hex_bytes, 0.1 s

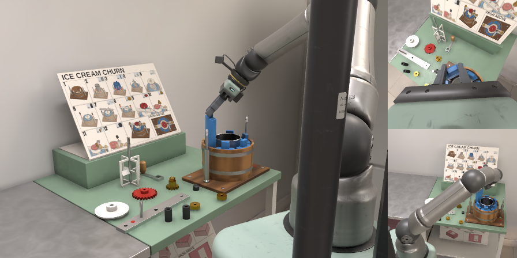R 51 278 1203, -65 76 6, 10 0 100, 28. Base. Camera 512, 0 27 96, 100 1 0

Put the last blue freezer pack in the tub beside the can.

7617FE8B3800800800E09800800800
